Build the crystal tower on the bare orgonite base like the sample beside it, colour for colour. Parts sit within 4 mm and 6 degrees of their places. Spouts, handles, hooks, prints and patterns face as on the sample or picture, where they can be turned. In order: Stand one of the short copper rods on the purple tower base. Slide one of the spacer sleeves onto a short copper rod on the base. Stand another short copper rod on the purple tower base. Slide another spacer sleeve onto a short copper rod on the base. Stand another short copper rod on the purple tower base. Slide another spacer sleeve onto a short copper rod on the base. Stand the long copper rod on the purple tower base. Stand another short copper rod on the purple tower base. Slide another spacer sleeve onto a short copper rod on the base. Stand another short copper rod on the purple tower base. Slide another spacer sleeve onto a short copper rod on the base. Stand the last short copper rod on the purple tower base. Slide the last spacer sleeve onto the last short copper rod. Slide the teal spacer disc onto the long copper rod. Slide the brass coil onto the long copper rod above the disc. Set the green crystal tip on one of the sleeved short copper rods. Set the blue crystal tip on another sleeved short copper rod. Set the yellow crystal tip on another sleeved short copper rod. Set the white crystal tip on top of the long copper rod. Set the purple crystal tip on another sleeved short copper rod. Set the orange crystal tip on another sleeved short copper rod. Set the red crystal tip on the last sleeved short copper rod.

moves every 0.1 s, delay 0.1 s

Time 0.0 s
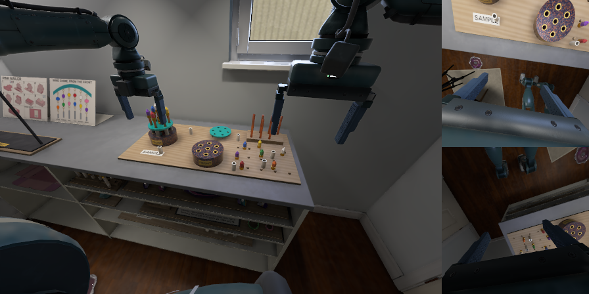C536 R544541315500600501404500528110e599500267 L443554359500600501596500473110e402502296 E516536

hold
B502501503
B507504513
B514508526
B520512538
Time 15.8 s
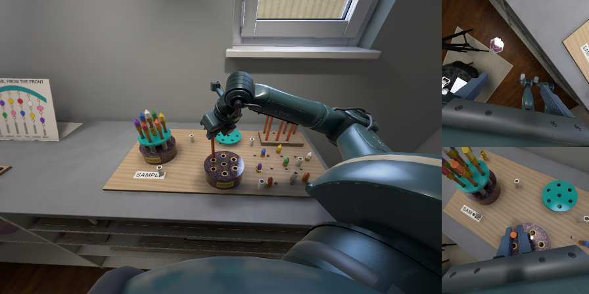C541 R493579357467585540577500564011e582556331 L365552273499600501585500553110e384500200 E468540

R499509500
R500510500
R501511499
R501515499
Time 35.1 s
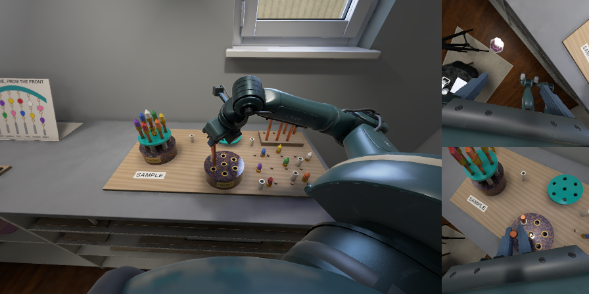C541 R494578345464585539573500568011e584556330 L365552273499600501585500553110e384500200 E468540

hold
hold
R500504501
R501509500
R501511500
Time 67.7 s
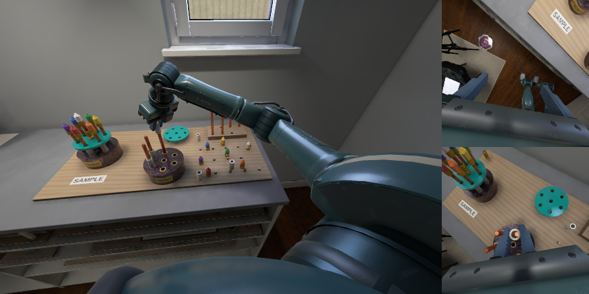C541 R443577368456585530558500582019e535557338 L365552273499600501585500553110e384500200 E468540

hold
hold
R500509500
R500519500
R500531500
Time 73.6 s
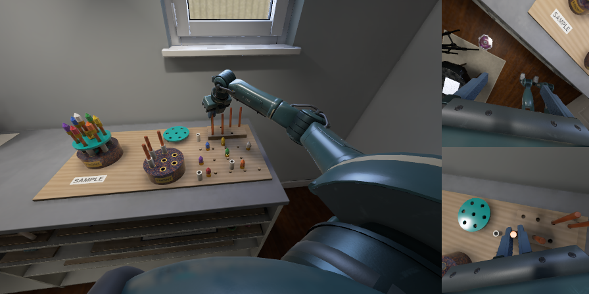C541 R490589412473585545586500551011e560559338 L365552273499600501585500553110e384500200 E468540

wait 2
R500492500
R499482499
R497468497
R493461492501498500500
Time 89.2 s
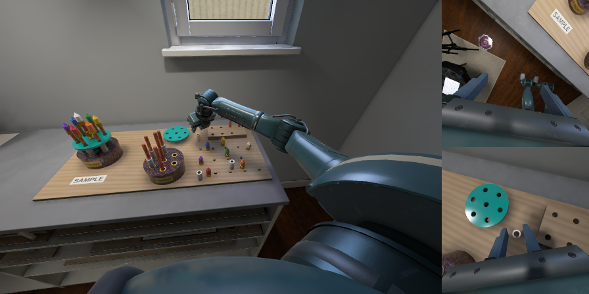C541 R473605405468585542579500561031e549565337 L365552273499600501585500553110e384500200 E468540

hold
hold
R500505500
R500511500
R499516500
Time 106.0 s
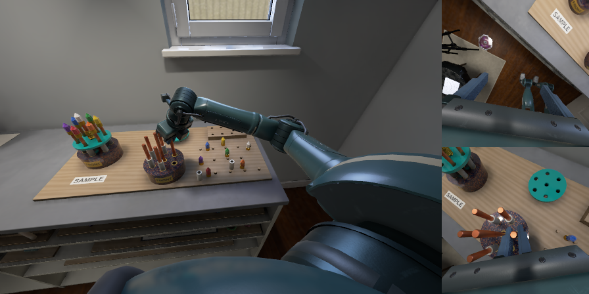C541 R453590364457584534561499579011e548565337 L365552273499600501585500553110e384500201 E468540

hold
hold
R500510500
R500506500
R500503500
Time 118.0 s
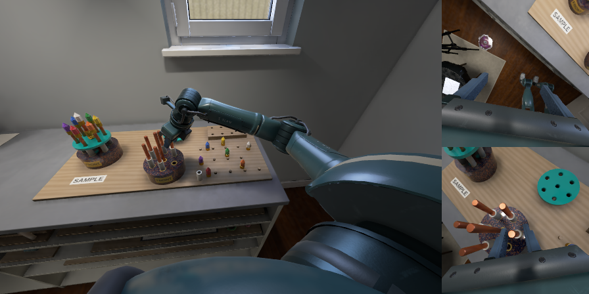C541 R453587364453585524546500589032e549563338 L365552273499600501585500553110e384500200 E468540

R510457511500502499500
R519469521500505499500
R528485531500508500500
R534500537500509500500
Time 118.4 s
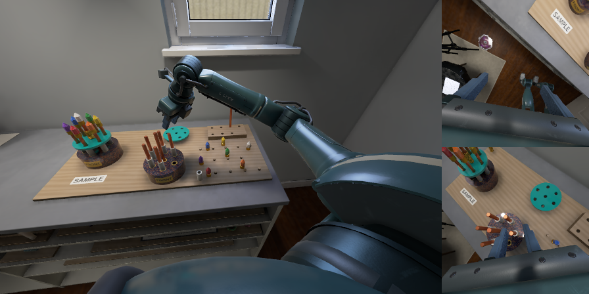C541 R457572368454585526549500587032e549556339 L365552273499600501585500553110e384500200 E468540

R536507540500509500500
R536508540500509500500
R536508539500510500500
R536509539501510500500
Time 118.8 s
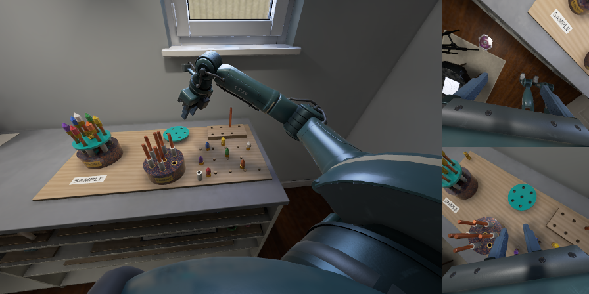C541 R474573386458585532561501579032e560556338 L365552273499600501585500553110e384500200 E468540

R536508539501510500500
R536507539500510500500
R536507539500510500500
R536507539500509500500
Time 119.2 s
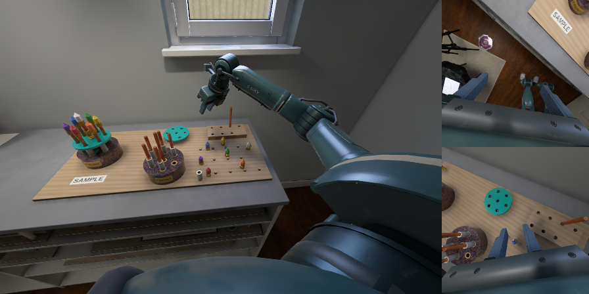C541 R487576400462585537571500571032e564556338 L365552273499600501585500553110e384500200 E468540

R536508539501509499500
R536507538501509499500
R535507537500509500500
R532506534500509500500
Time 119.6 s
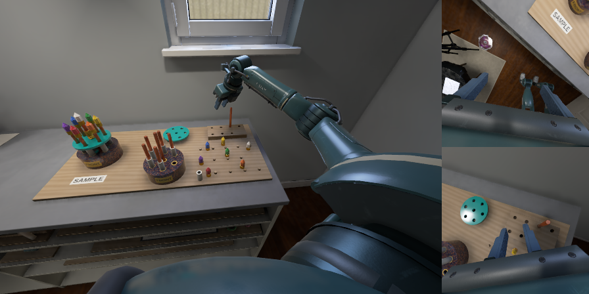C541 R502579416468585542580500561032e565555337 L365552273499600501585500553110e384500200 E468540

R524506526501507499500
R516503518501505499500
R509501510
hold
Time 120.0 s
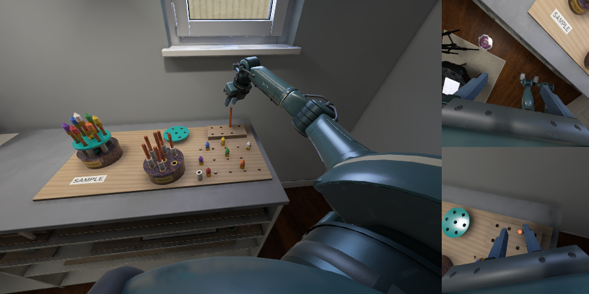C541 R514581428473585545586500552032e561552339 L365552273499600501585500553110e384500200 E468540

hold
hold
hold
R499509500
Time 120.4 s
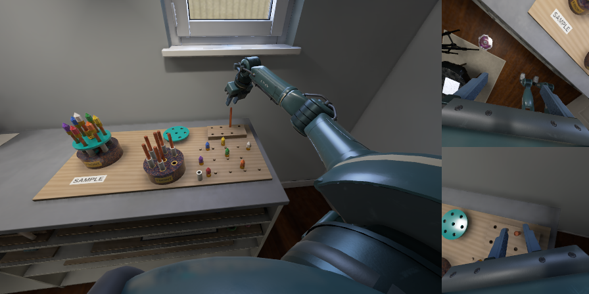C541 R514581429473585545586500552032e561552339 L365552273499600501585500553110e384500200 E468540

R499517500
R499523500
R499525500500500501500
R500524500
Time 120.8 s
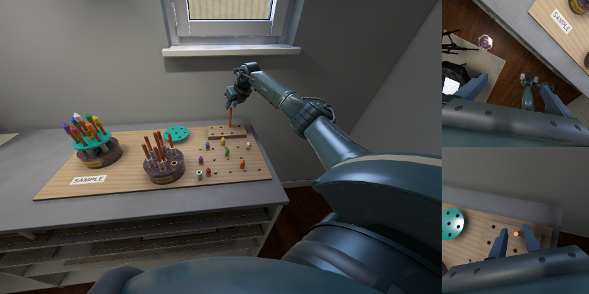C541 R514587429473585545586500552032e561555338 L365552273499600501585500553110e384500200 E468540

R500520500
R500511500
hold
hold
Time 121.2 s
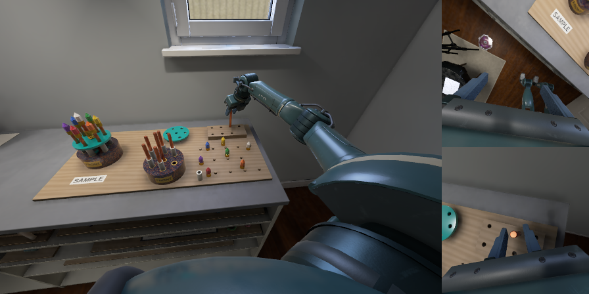C541 R513595429472585545586500552032e562558337 L365552273499600501585500553110e384500200 E468540

R500500499500500500468
hold
hold
hold
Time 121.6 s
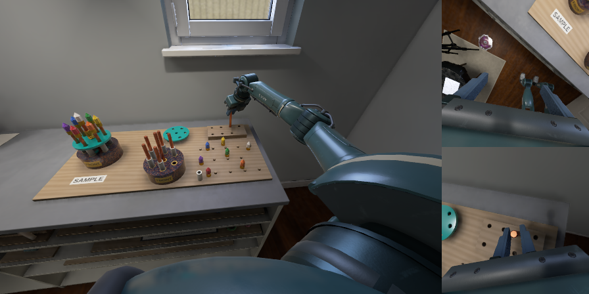C541 R513595429472585545586500552015e562558337 L365552273499600501585500553110e384500200 E468540

hold
R500500500
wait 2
R500492500
R500482500
R497467497500499500500
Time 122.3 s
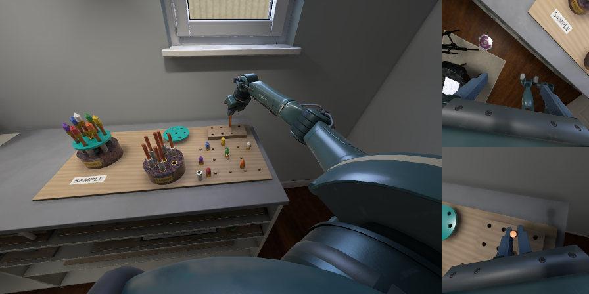C541 R514595429473585545586500552011e562558337 L365552273499600501585500553110e384500200 E468540

R492460491
R482469477500497500500
R474485465500494500500
R469495458500493500500
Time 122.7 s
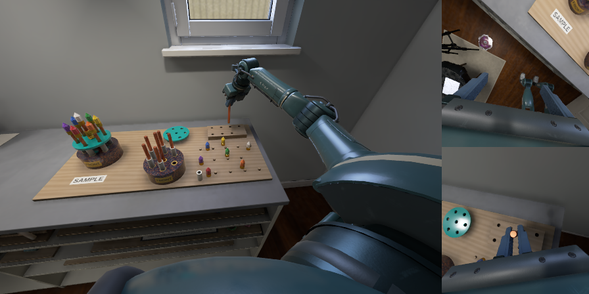C541 R510581424472585545585500553011e564554338 L365552273499600501585500553110e384500200 E468540

R468498458500493500500
R467499457499493500500
R467499457499493501500
R467498456500493501500
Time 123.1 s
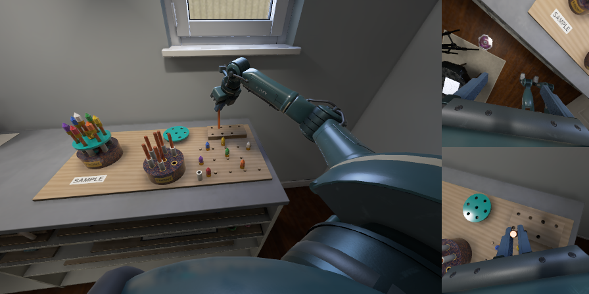C541 R497580407468585542579500561011e568556336 L365552273499600501585500553110e384500200 E468540

R468498457500493500500
R467499456499492500500
R467499457499493500500
R467499456500493500500
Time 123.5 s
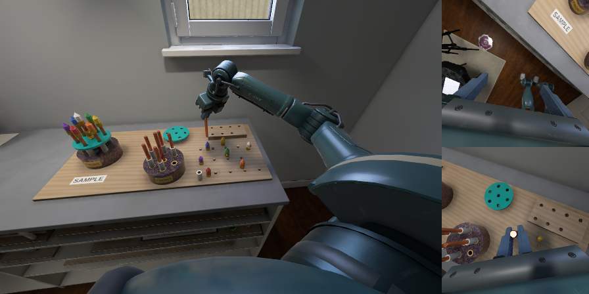C541 R483579389463585538572500569011e566558336 L365552273499600501585500553110e384500200 E468540

R468498457500493500500
R468498457500493500500
R468498458500493500500
R469498459500493501500
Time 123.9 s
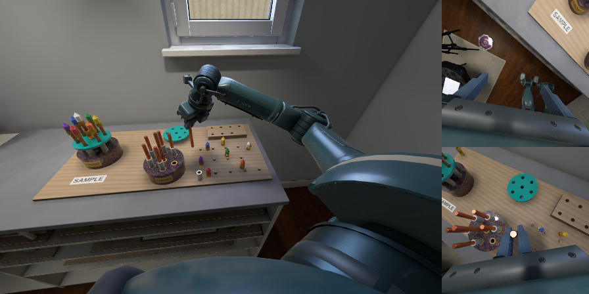C541 R469579371460585535565500576011e559559338 L365552273499600501585500553110e384500200 E468540

R472498462500494501500
R478499470500495500500
R485499479499497500500
R492499490499498500500
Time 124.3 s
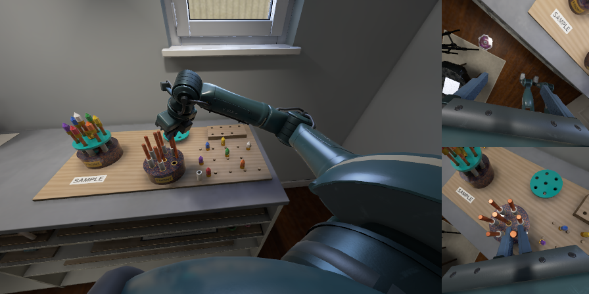C541 R458578355457585531558500581011e551560338 L365552273499600501585500553110e384500200 E468540

hold
hold
hold
R500504500
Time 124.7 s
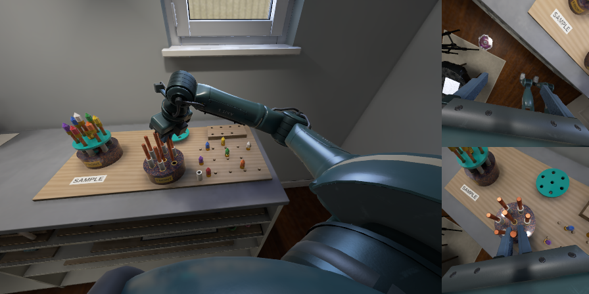C541 R455578353456585530557500582011e548560338 L365552273499600501585500553110e384500200 E468540

R500509500
R500512500
R501512500
R501512500
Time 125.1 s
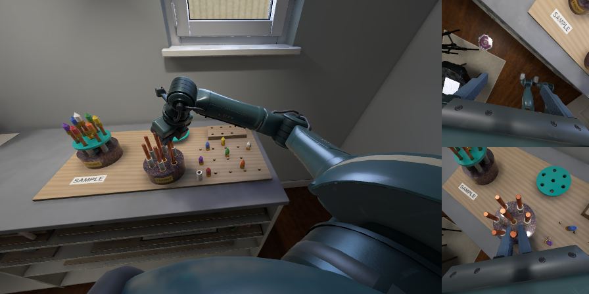C541 R455582353456585530557500582011e549562338 L365552273499600501585500553110e384500200 E468540

R500513500
R500518500500500500500
R500521500
R500523500
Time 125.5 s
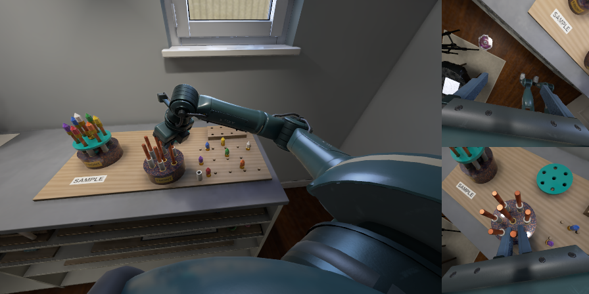C541 R456586353456584530557500582011e550564338 L365552273499600501585500553110e384500201 E468540

R499522500
R499517500
R500512500
R500511500
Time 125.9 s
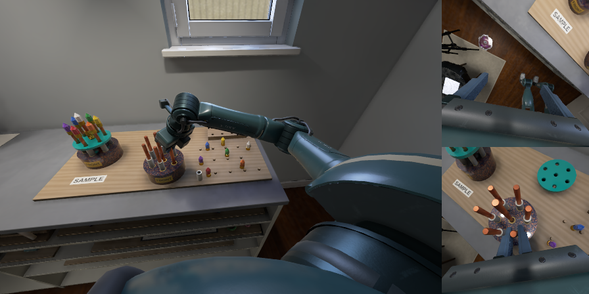C541 R456590353456584531557500582011e551566337 L365552273499600501585500553110e384500201 E468540

hold
R500510500
R500506500
R500501500
R500500500
R499500500499500499520
hold
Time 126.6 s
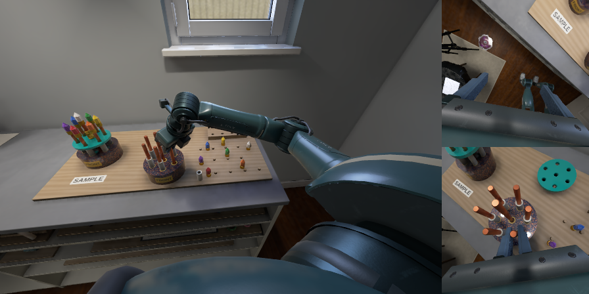C541 R456589353456584530557500582011e551566337 L365552273499600501585500553110e384500200 E468540

hold
hold
hold
hold
R500491500
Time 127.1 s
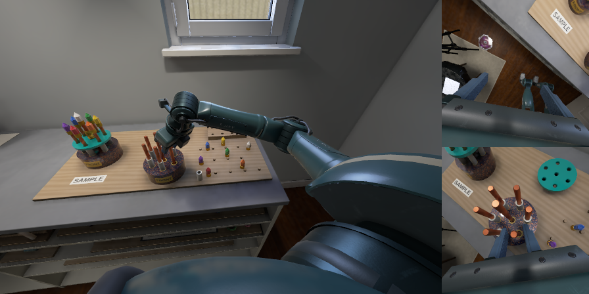C541 R455589353456585530557500582031e551566337 L365552273499600501585500553110e384500200 E468540

R501481500
R504473499500497499500
R508472497500493499500
R513489494500488498500
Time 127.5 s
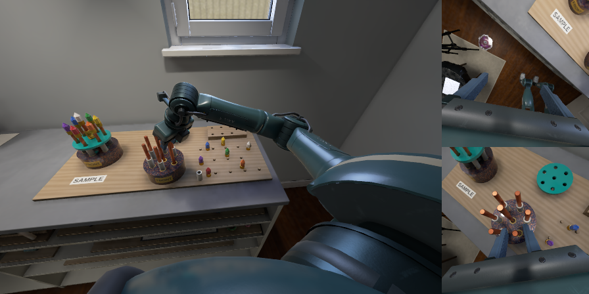C541 R456583352456585529556500583031e550563338 L365552273499600501585500553110e384500200 E468540

R518510492499484496500
R520523492499482496500
R520525492499482496500
R520526492499482496500
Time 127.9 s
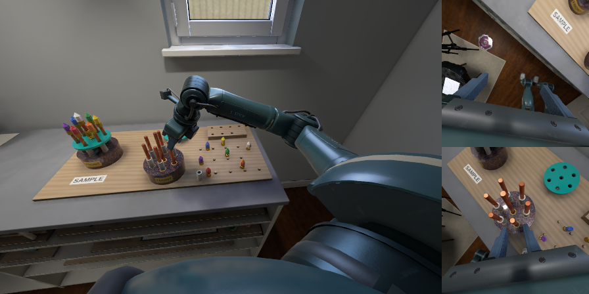C541 R463584349455587519537499593031e557562337 L365552273499600501585500553110e384500200 E468540

R520526492499482496500
R520526492499482496500
R520525492499482496500
R519524492499482496500
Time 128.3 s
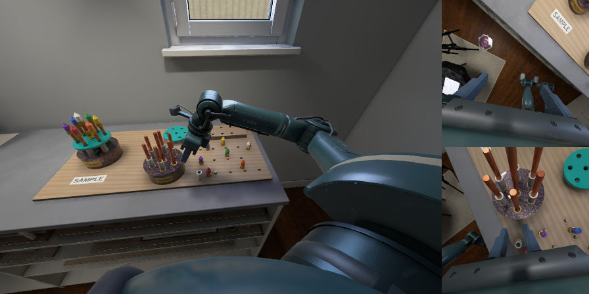C541 R471595346457590506511498599031e567565334 L365552273499600501585500553110e384500200 E468540

R518523493499484496500
R515519494499487497500
R511513496500491498500
R506506498
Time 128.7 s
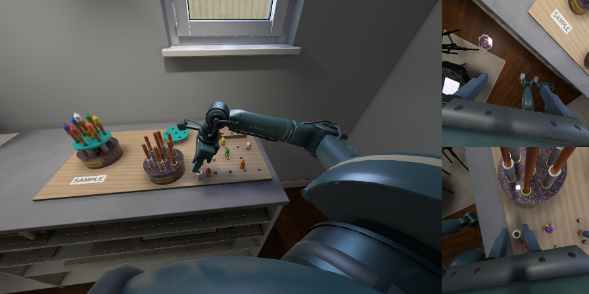C541 R479604343462592496488500599031e572566332 L365552273499600501585500553110e384500200 E468540

hold
hold
hold
R499505500
R499511501
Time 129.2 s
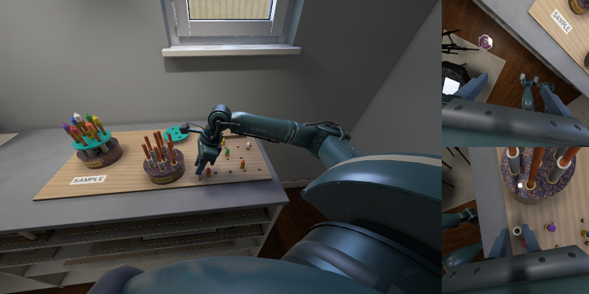C541 R480606343463593494484500599031e573567332 L365552273499600501585500553110e384500200 E468540

R499517501
R500519500
R500518500
R500514500
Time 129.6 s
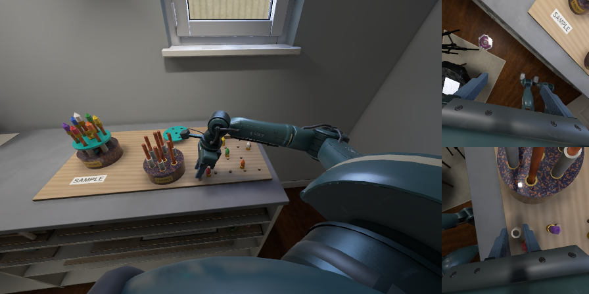C541 R480612343463593494484500599031e573569331 L365552273499600501585500553110e384500200 E468540

R500508500
hold
hold
R500500500500500500483
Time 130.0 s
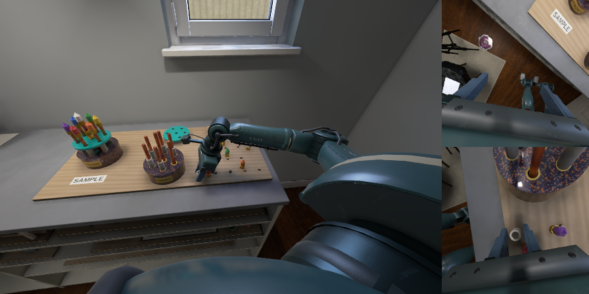C541 R480616343463593494484500599031e573570330 L365552273499600501585500553110e384500200 E468540

hold
hold
hold
hold
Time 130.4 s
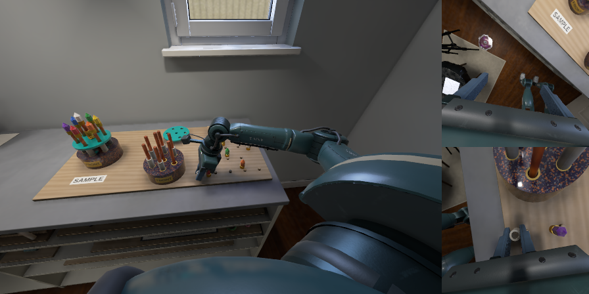C541 R480616343463593494484500599019e573570330 L365552273499600501585500553110e384500200 E468540

R500500500500500500493
R500500500500500500504
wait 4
R500492500
R500482501
R497470502500501500500
R492462504499503500500
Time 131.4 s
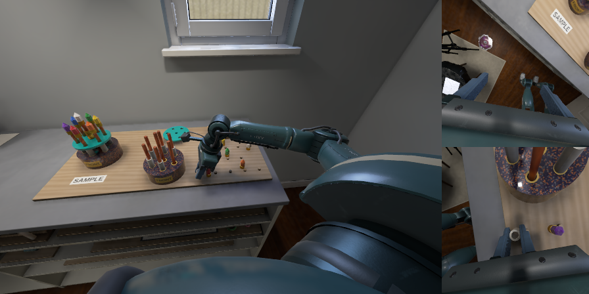C541 R480612343463593495484500599019e573569331 L365552273499600501585500553110e384500200 E468540

R485458507500505500500
R479457509500507499500
R475457511500509499500
R475457512500509500500
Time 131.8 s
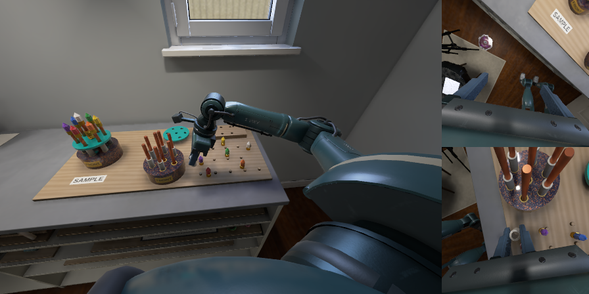C541 R474595345463593497491500600019e566564335 L365552273499600501585500553110e384500200 E468540

R477460511500509500500
R479463509500508500500
R483472507500506500500
R488481505500504500500
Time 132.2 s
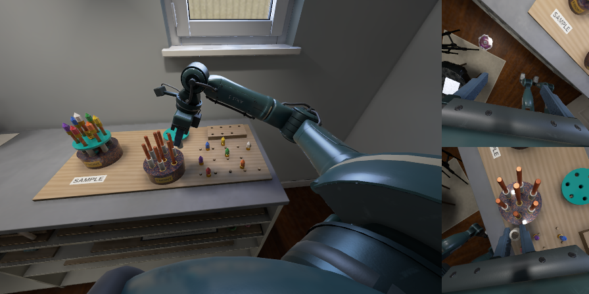C541 R463576350463593501505500600019e551555339 L365552273499600501585500553110e384500200 E468540

R494491503
R498497501501501500500
hold
R500500500
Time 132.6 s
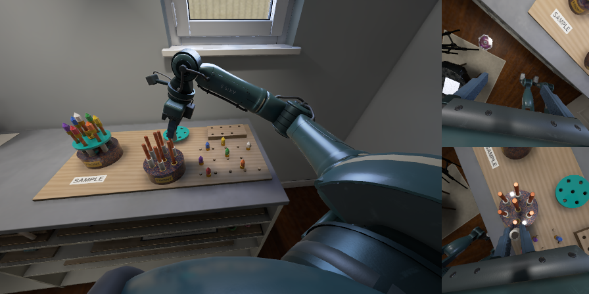C541 R461573351463593503508500600019e549554340 L365552273499600501585500553110e384500200 E468540

R499500500
R493501501
R487502501
R486505501
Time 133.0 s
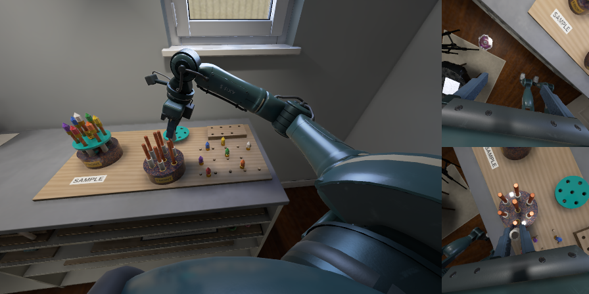C541 R460573351463593503508500600019e547554340 L365552273499600501585500553110e384500200 E468540

R489507500
R495509500
R498509500500500501500
hold
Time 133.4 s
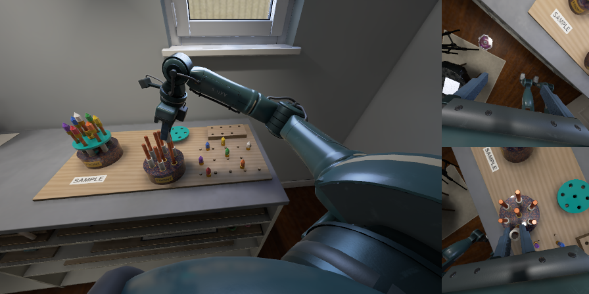C541 R456576352463593503508500600019e544555340 L365552273499600501585500553110e384500200 E468540

hold
R500500500
hold
R500502500
R500509500
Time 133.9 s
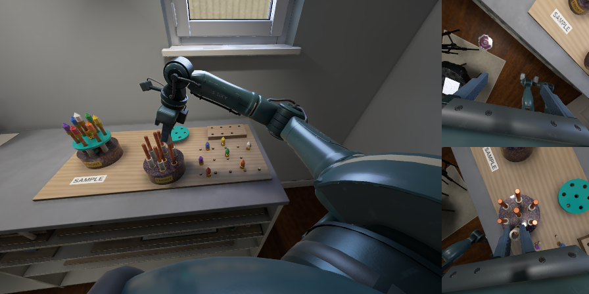C541 R456577352462593503508500600019e544555339 L365552273499600501585500553110e384500200 E468540

R500519499
R500531499
R500539500
R500541500
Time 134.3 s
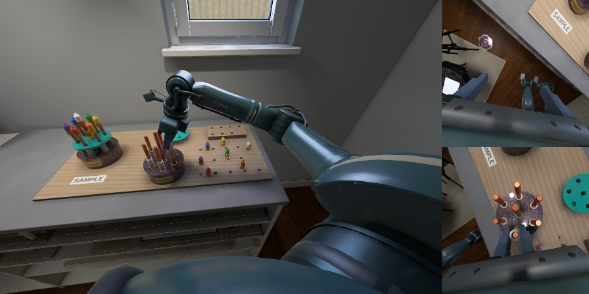C541 R455587352463593503508500600019e546559339 L365552273499600501585500553110e384500200 E468540

R500538500
R500528500
R500518500
R500509500
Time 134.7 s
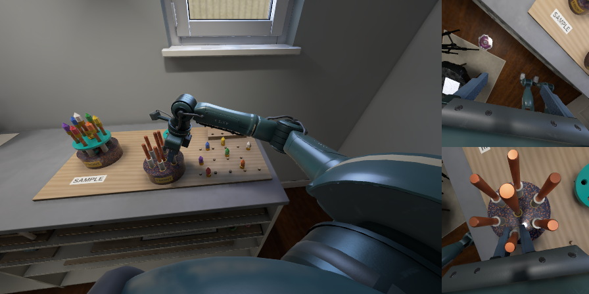C541 R455601352462593503508500600019e548566337 L365552273499600501585500553110e384500200 E468540

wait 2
R501501500
R501500500
hold
R501500500499500500513
